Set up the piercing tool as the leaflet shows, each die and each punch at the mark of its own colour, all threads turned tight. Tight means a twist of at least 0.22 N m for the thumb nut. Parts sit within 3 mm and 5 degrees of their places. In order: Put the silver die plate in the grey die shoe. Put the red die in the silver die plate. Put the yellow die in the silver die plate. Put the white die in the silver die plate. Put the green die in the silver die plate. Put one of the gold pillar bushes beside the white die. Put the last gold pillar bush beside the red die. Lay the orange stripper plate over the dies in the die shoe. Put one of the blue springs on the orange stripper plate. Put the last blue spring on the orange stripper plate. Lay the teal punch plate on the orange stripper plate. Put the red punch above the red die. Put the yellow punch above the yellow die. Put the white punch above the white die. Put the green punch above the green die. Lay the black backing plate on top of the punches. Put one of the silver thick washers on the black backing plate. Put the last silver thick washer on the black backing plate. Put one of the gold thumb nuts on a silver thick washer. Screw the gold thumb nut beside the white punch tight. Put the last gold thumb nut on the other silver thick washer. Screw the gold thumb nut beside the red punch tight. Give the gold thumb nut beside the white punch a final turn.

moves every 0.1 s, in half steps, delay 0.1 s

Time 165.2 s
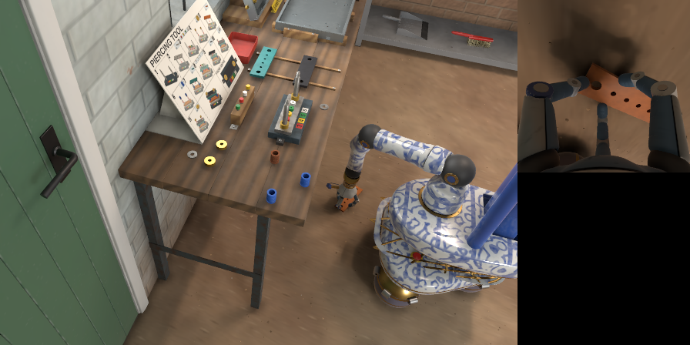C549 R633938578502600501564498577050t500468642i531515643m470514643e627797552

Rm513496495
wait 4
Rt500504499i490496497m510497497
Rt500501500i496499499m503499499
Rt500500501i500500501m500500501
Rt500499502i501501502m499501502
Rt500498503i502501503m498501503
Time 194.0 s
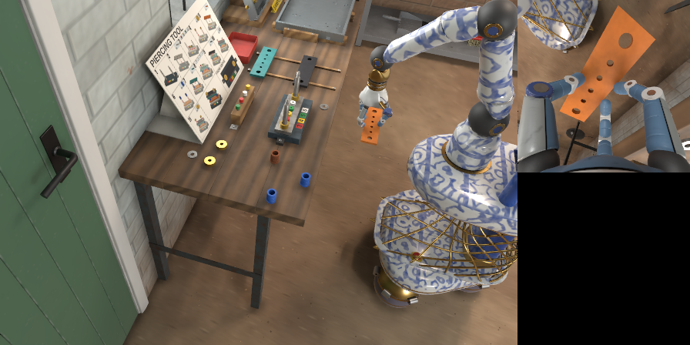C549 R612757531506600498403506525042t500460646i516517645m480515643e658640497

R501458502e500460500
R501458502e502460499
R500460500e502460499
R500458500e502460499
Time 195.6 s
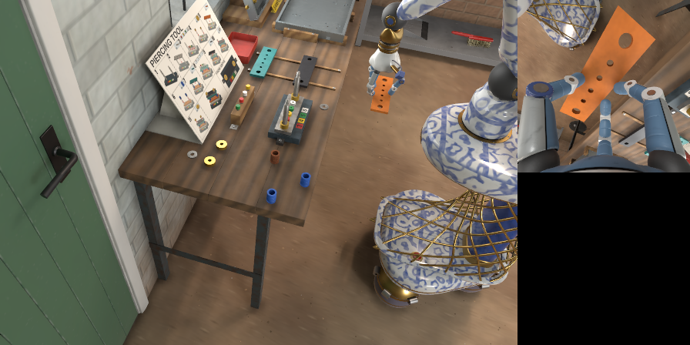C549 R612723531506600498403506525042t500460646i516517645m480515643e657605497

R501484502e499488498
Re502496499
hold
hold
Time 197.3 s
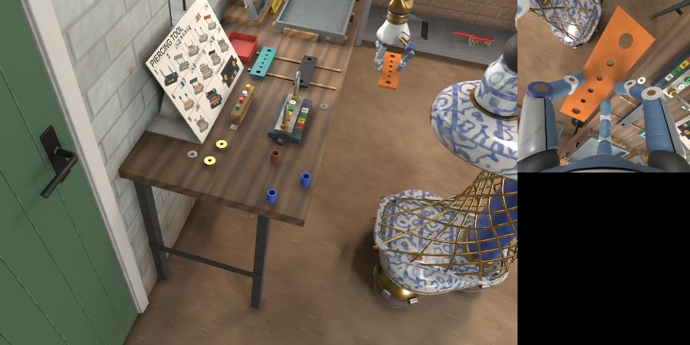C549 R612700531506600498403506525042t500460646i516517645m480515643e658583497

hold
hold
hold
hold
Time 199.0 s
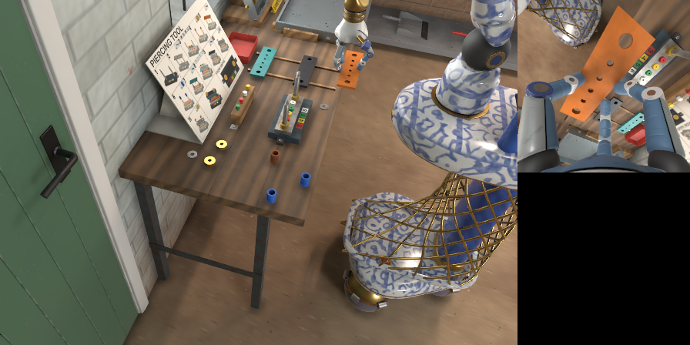C549 R578698526506600498403506525042t500460646i516517645m480515643e622580492

B541520500
B537518500
B533516500
B529514500
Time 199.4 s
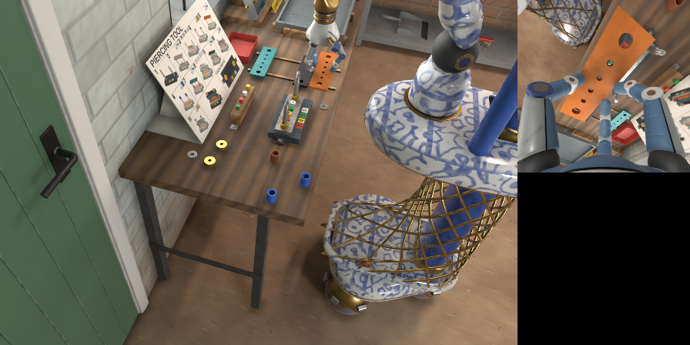C549 R557698523506600498403506525042t500460646i516517645m480515643e602580489

B524512501
B518509501
B512505500
hold
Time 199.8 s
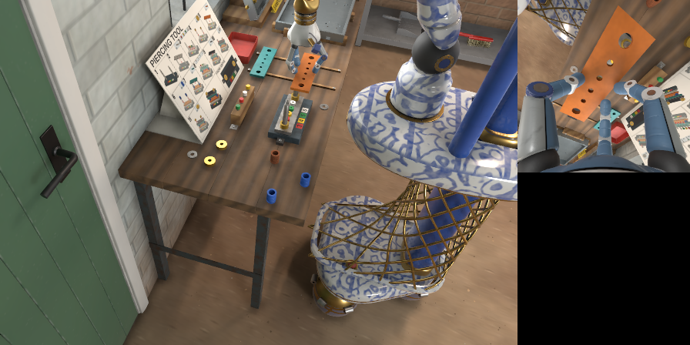C549 R545698520506600498403506524042t500460646i516517645m480515643e590580487

hold
hold
hold
hold
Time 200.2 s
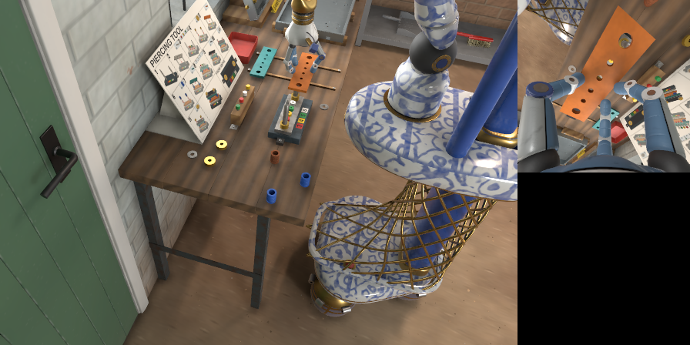C549 R545698521506600498403506524042t500460646i516517645m480515643e589580487

hold
R491506504
R479518507
R473526507
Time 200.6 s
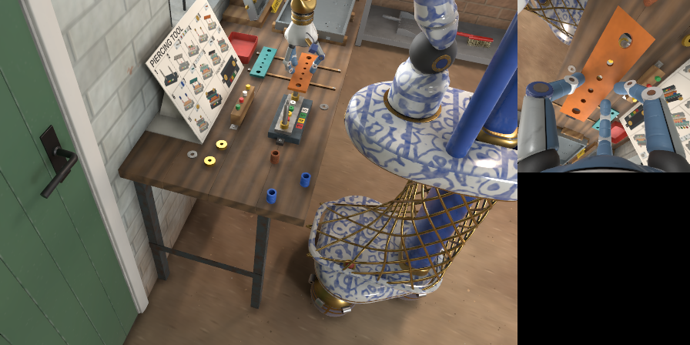C549 R544699521506600498403506524042t500460646i516517645m480515643e588580487

R475526508
R483524507
R492522501
R498512501
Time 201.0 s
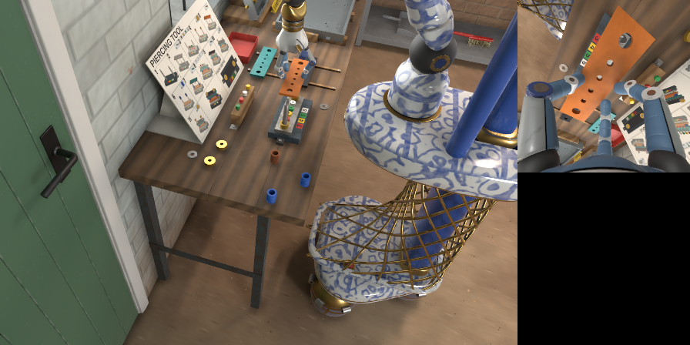C549 R539705523506600498403507524042t500460646i516517645m480515643e579585488

hold
hold
hold
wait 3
R502506499
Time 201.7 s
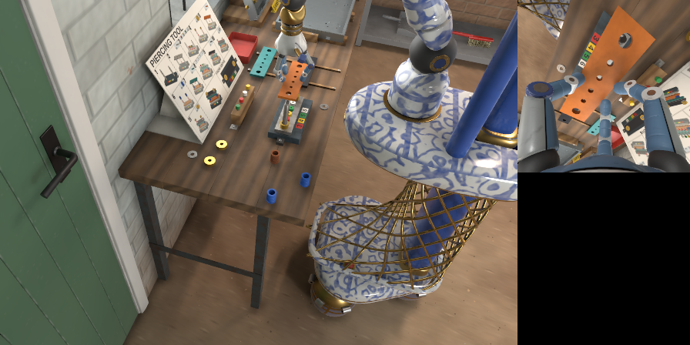C549 R538707523506600498403506524042t500460646i516517645m480515643e578585488

R501514497
R501518497
R500518500
R501516502
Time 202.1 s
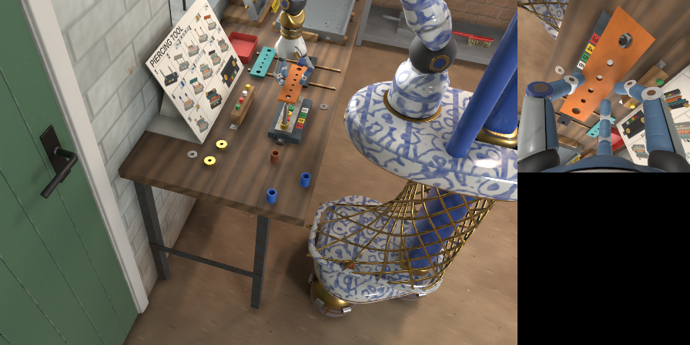C549 R539711522506600498403506524042t500460646i516517645m480515643e575587488

R501516502
R502516499
R500516500
R500518500
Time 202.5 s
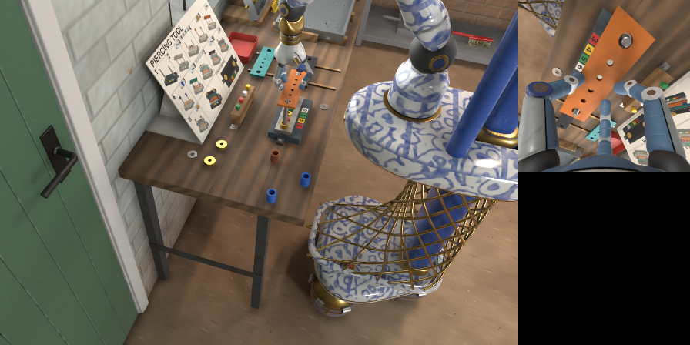C549 R539715523506600498403506524042t500460646i516517645m480515643e573589489

R500522500
R500526500
R500530500
R500532500
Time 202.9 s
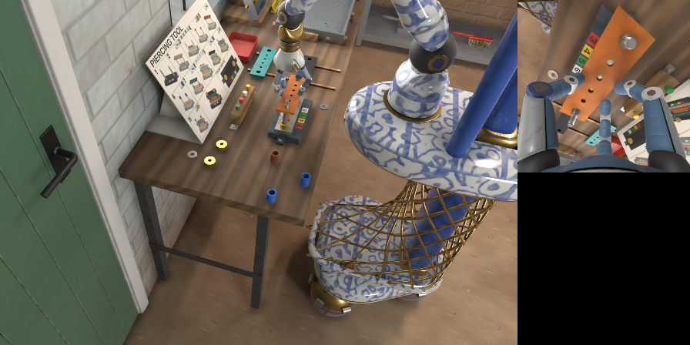C549 R539721523506600498403506524043t500460646i515517645m480515643e569592491

R500532500
R500530500
R500526500
R500522500
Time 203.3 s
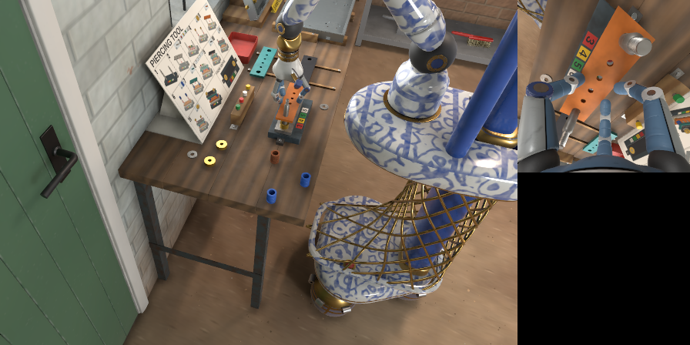C549 R538729523506600498403507524043t500460646i515517645m480515643e564596493

R500516500
hold
R500498500
hold
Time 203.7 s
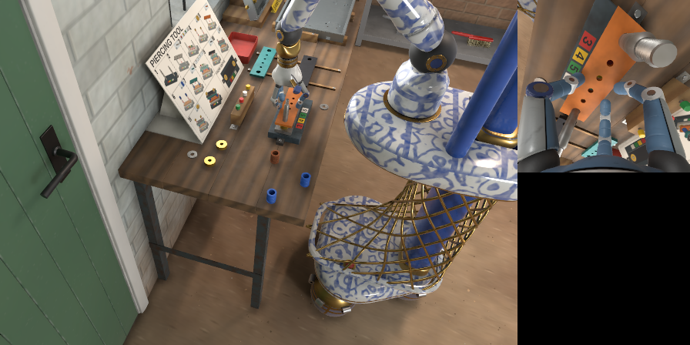C549 R538734523506600498403507524042t500460646i515517645m480515643e561599495

hold
R500498500
R500502500i488486491
Rt500513497i495490495m501496499
Rt500502500i511500501m489503503
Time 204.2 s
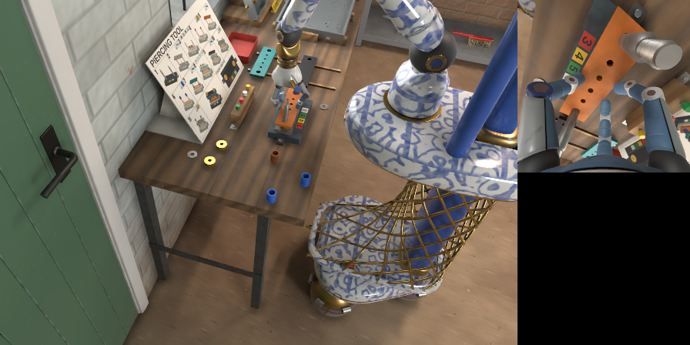C549 R538734523506600498403507524043t500460646i515517645m480515643e561599495

Rt500495500i522506502m482507503
Rt500493500i526508502m480508503
Rt500493500i520507501m488506501
Rt500497500i508503500
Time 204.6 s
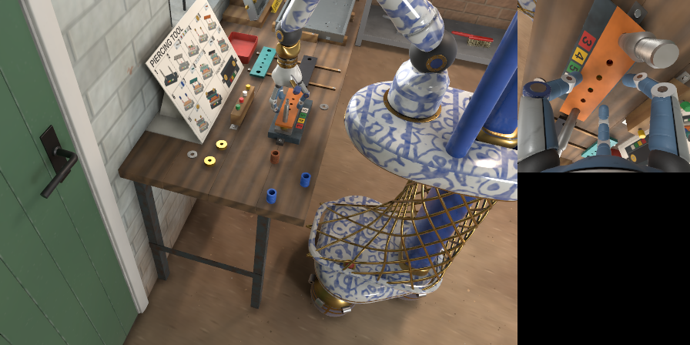C549 R538734523506600498403507524071t500455646i536522646m463521646e561599495

Ri502500500m499501500
R502496499i499499500
R502482499
R500466500
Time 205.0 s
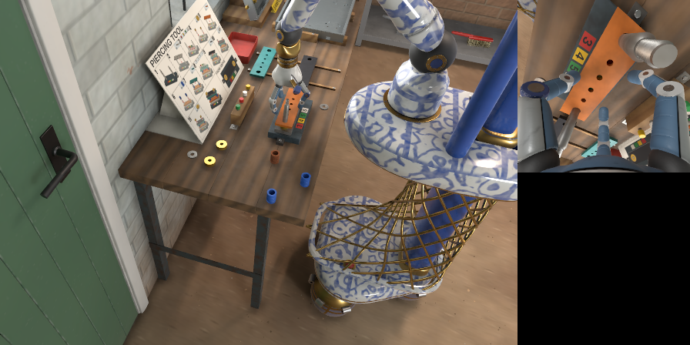C549 R539733523506600498403507524077t500454646i540523646m460523646e561599495

R500454500
R503446501
R503442501
R500440500e536472476
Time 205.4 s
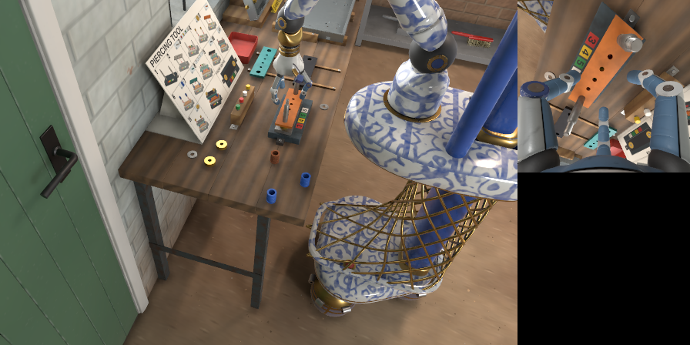C549 R539722523506600498403506524076t500454646i540523646m460523646e567593492

R500440500e534474477
R500440500
R499436492
R497436477502498499500t500503500i498499500m502499500
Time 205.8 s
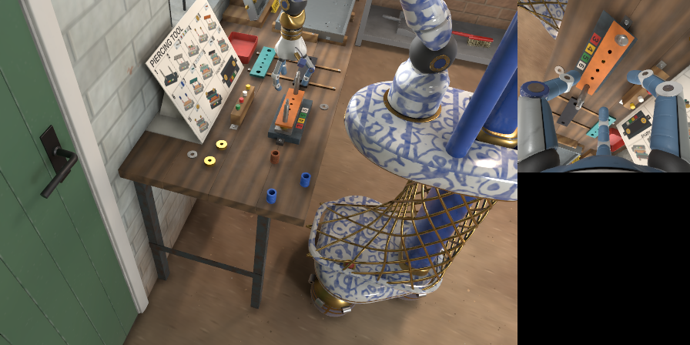C549 R539709522506600498403506524076t500454646i540523646m460523646e575587488

R492462445501496502500t500508500i493496500m507496500
R487496417501496502500t500512500i490494500m510494500
R485520407501496502500t500512500i490494500m510494500
R485534407501496502500t500512500i490494500m510494500
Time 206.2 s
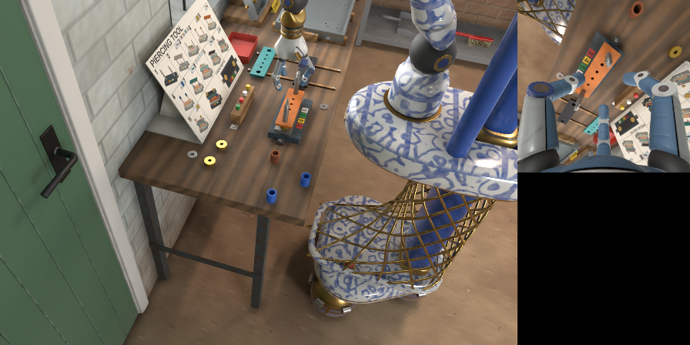C549 R536704506504600499402504522056t500465646i532518646m469518646e583582481

R485538407498496501500t500502499i497498499m503498499
R485538407498496501500t500508498i489494497m511494497
R486538408499496503500t500502500i497498500m503499500
R485538407t500504499i495497499m504497499
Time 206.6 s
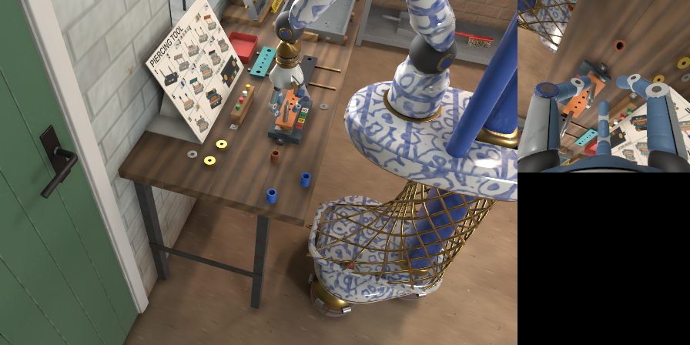C549 R533712488504600500402504519039t500472645i524514645m477514645e580585475

R485538407499498503500t500510497i488493496m511493496e481524449
R487538408499496503500t500501500i499499500m501499500e482526447
R487536408499496503500t500505499i492496498m508496498e484528450
R486536408499496503500t500494503i507504503m493504503e484530450
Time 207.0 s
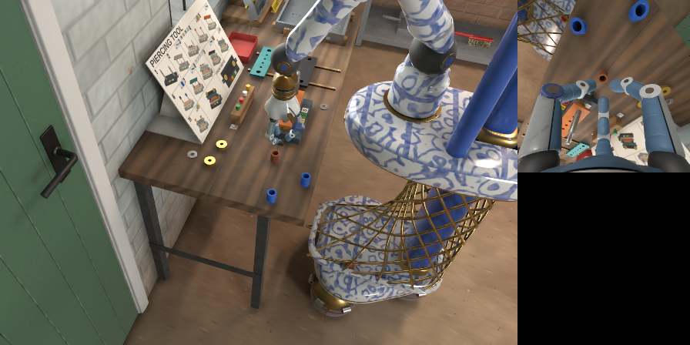C549 R529720468502600500401502517026t500478644i517510644m482510644e576590463

R485538407m494504503e485534450
R486538410499498503500e487536449
R488536418499496503500e491536454
R490534430t500499500e492534460
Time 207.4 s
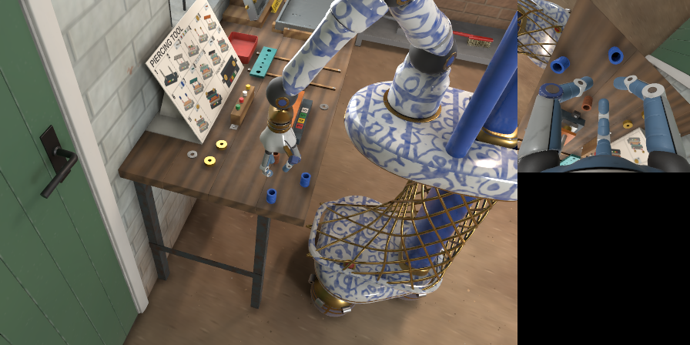C549 R526729448501600501401501514037t500473647i522513646m477513647e572598451

R495532457
R497528482
R498516494
R500504500
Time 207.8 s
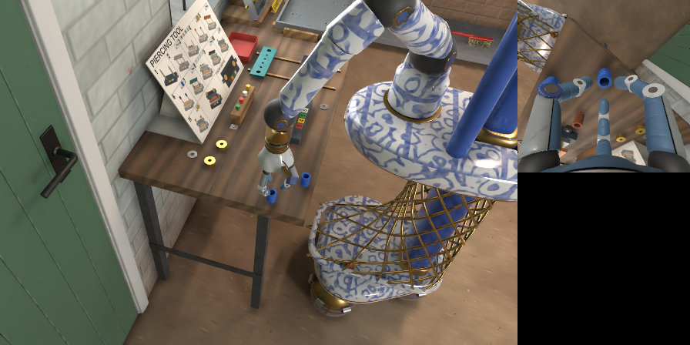C549 R524736439501600501401501513038t500473647i523513646m477514647e570605445

hold
hold
hold
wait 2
R498510501
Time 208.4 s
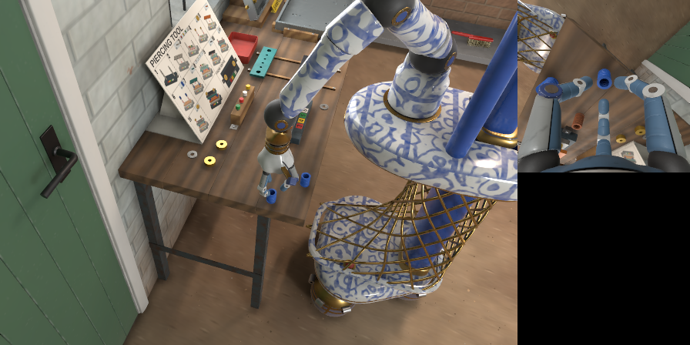C549 R525736439500600500401500513038t500473647i523513646m477514647e570605445

R498522501
R498526501
R500526500t500503500i498499500m503498500
R500524500t500505500i496498500m505497500
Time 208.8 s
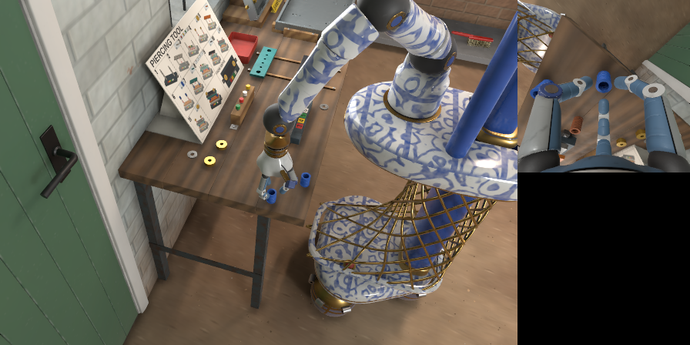C549 R524740440501600500401501514038t500473647i523513646m477514647e567608444

R500518500t500505500
R500508500t500505500i496498500m505497500
R501502502t500505500i496498500m505497500
Rt500505500i496498500m505497500
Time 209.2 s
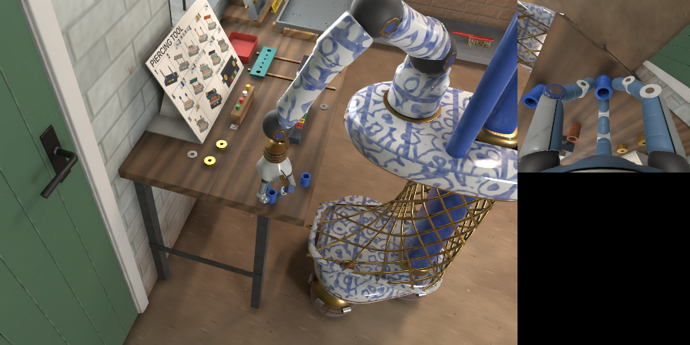C549 R524744440501600500401500513028t500478647i519511646m481511647e565610444

Rt500505500i496498500m502498500
Rt500503499i498498499m504498498
R500498500t500507496i492495495m510494494
R500484500t500512494i486491492m516490491
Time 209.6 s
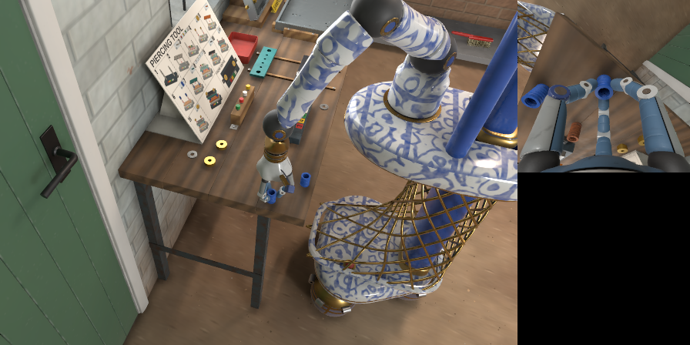C549 R524744440500600500401500513023t500481647i517510647m484510647e565610444

R500466506500498500500t500513493i484491491m517490490
R505454528500496500500t500509496i490494495m511493494
R510448554500494500500i489494495m511493494
R513446573500494500500t500510496i487493494m513491493
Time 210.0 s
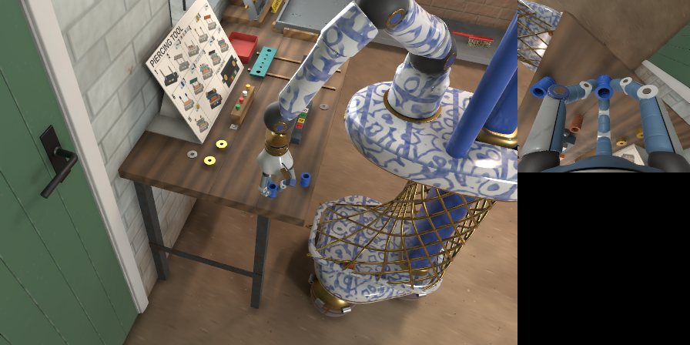C549 R525738442500600500401500512020t500482646i516510646m485509646e568605447

R516448584500494500500t500512495i486492493m515490492
R516448589500494500500t500512494i485491492m515490491
R516448589502494499500
R517448588502494499500
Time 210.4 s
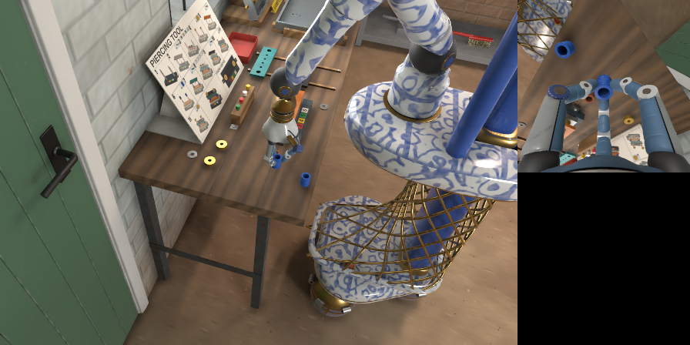C549 R528726460500600499400500507020t500482646i516509646m485509646e572594460

R516450589502494499500
R516450589502492499500e533468543
R516450589502492499500e534472540
R516448589502494499500e535474542
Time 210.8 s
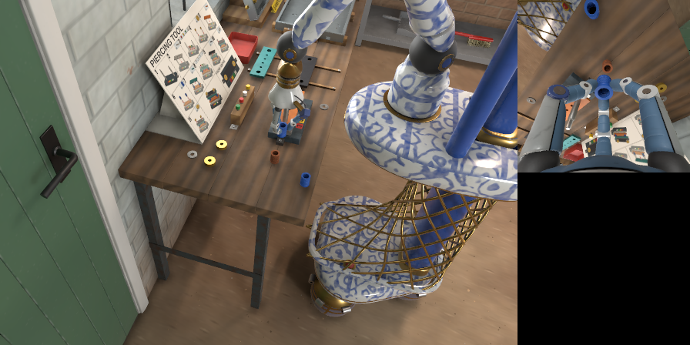C549 R532714479500600500400500502020t500482646i516509646m485509646e580586471

R516448589502494499500e536478539
R515454583502494499500
R512464571502496499500
R507486549
